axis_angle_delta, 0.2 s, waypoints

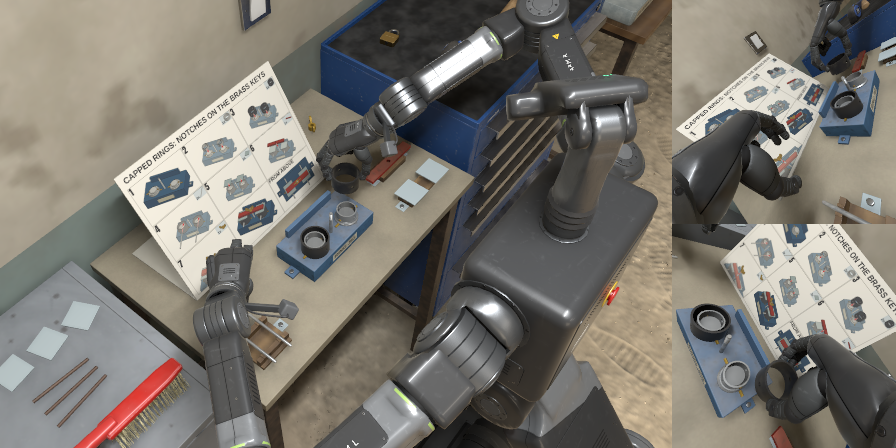R 469 -97 116, 0 -1 -100, 84 54 -1, 53, tips 16 13 124, 24 81 125, 6 81 125, -10 43 56, -22 42 51. L 449 227 122, 28 -31 -91, -62 67 -41, 55, tips 15 -12 124, 24 -82 126, 6 -81 125, -10 -40 66, -21 -39 59. Base. Camera -118 660 1157, 39 -48 -78, -77 -63 0

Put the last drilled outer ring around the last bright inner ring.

right position: -1.5 1.7 0.4; rotation: 0.04 0.04 1.00 9.5; gripper: 3.9; thumb: 0.0 1.5 -0.2; index: -0.1 -0.8 -0.1; middle: 0.0 -0.8 -0.2; ring: 0.0 0.0 0.0; little: 0.1 0.0 0.0
left position: 0.0 0.0 0.0; gripper: 5.5; thumb: 0.0 0.0 0.0; index: 0.0 0.0 0.0; ring: 0.0 0.0 0.0; little: 0.0 0.0 0.0
base: 0.0 0.0 0.0
